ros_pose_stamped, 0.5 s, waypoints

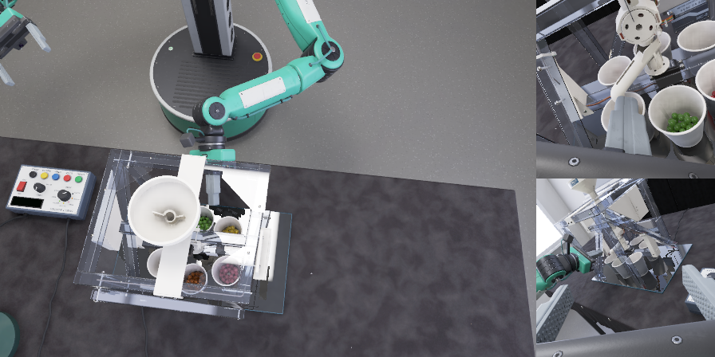R 591 -236 291, 70 70 -13, 63 -70 -32, 110. L 833 228 157, 90 13 -42, -14 -82 -56, 0. Camera 1098 384 1047, -35 -3 -94, -11 99 0
right_pose: {position: {x: 0.5915, y: -0.2357, z: 0.2915}, orientation: {x: -0.734, y: -0.167, z: -0.559, w: 0.347}}
right_gripper: {position: 0.1100}
left_pose: {position: {x: 0.8325, y: 0.2278, z: 0.1568}, orientation: {x: -0.813, y: 0.218, z: -0.497, w: 0.212}}
left_gripper: {position: 0.0000}

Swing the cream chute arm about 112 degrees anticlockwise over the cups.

right_pose: {position: {x: 0.5916, y: -0.2360, z: 0.2911}, orientation: {x: -0.734, y: -0.168, z: -0.559, w: 0.347}}
left_pose: {position: {x: 0.8964, y: 0.2455, z: 0.1487}, orientation: {x: -0.789, y: 0.308, z: -0.454, w: 0.275}}
left_gripper: {position: 0.0004}
